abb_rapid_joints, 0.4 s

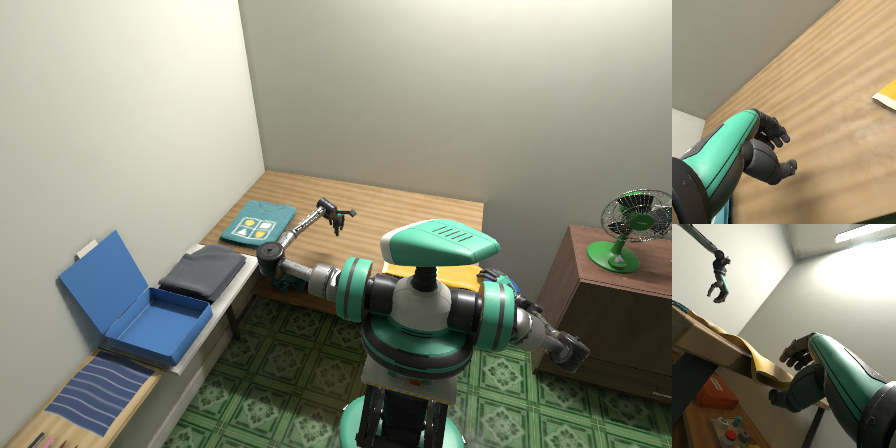R joints 24 57 -41 79 6 56 47, 522 -231 3, 51 73 -44, 25 37 90, 46, tips 15 16 124, 21 77 126, 4 77 125, -12 78 122, -28 80 109. L joints 109 85 -96 108 76 -59 27, 531 398 149, 0 0 -100, -100 -1 0, 28, tips 15 -25 124, 21 -68 125, 4 -68 125, -12 -69 122, -28 -71 109. Torso joints 206. Base. Camera -763 -4 1238, 75 24 -61, 28 -96 -3
T_ROB_R: MoveAbsJ [23.7,57.2,-40.9,79.0,5.9,56.1,47.1], vmax, fine, tool0;
T_ROB_R: g_MoveTo 46.2;
T_ROB_R: Set_thumb [15.1,16.2,124.4];
T_ROB_R: Set_index [20.7,77.5,125.8];
T_ROB_R: Set_middle [4.1,77.2,125.1];
T_ROB_R: Set_ring [-12.2,78.0,121.9];
T_ROB_R: Set_little [-27.9,79.6,109.0];
T_ROB_L: MoveAbsJ [109.2,85.1,-95.9,107.5,76.2,-59.4,26.7], vmax, fine, tool0;
T_ROB_L: g_MoveTo 28.3;
T_ROB_L: Set_thumb [15.1,-24.8,124.3];
T_ROB_L: Set_index [21.0,-68.2,125.1];
T_ROB_L: Set_middle [4.0,-68.1,125.1];
T_ROB_L: Set_ring [-12.4,-69.0,121.8];
T_ROB_L: Set_little [-28.0,-70.6,109.3];
Set_torso [205.6];
Set_base [0.0,0.0,0.0];

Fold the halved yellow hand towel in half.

T_ROB_R: MoveAbsJ [23.9,57.0,-41.0,79.1,5.8,55.8,47.1], vmax, fine, tool0;
T_ROB_R: g_MoveTo 35.6;
T_ROB_R: Set_thumb [15.1,22.2,124.4];
T_ROB_R: Set_index [20.7,71.5,125.8];
T_ROB_R: Set_middle [4.1,72.2,125.1];
T_ROB_R: Set_ring [-12.2,73.0,121.9];
T_ROB_R: Set_little [-27.9,73.6,109.0];
T_ROB_L: Set_thumb [15.1,-24.9,124.3];
T_ROB_L: Set_index [21.0,-68.2,125.0];
T_ROB_L: Set_ring [-12.3,-68.5,121.8];
Set_base [-0.1,0.0,0.0];
